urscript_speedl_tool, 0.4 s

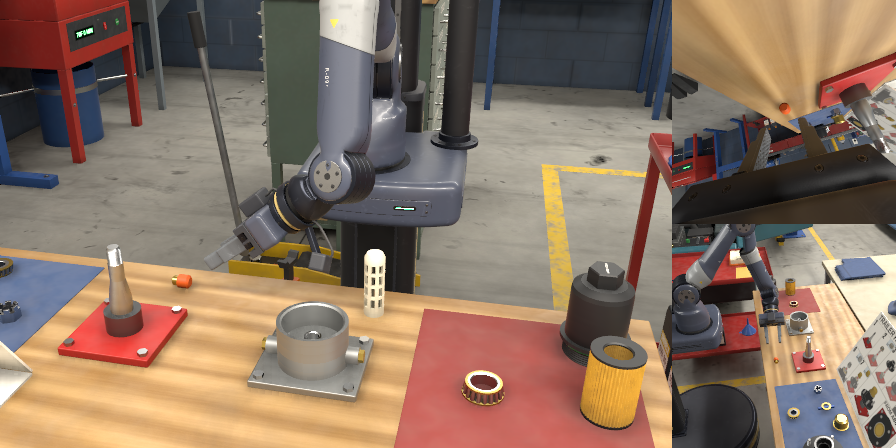R -163 476 911, -76 61 22, -31 -4 -95, 42. Base. Camera 540, 0 43 90, 100 0 0

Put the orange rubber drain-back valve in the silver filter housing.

speedl(in_tool([0.011, 0.000, 0.005, -0.06, -0.09, -0.15]), a=5)
rq_move(157)
set_base([0.000, 0.000, 0.000])
